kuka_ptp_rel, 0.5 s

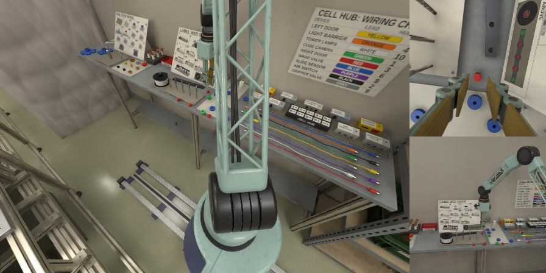R joints 50 34 102 0 44 -50, 526 -580 81, 0 0 -100, 1 -100 0, 35. Torso joints 48. Base. Camera 25 148 612, 37 -51 -77, -81 -59 0

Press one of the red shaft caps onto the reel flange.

PTP_REL {A1 0.01, A2 0.92, A3 0.59, A4 0.01, A5 -1.48, A6 -0.01}
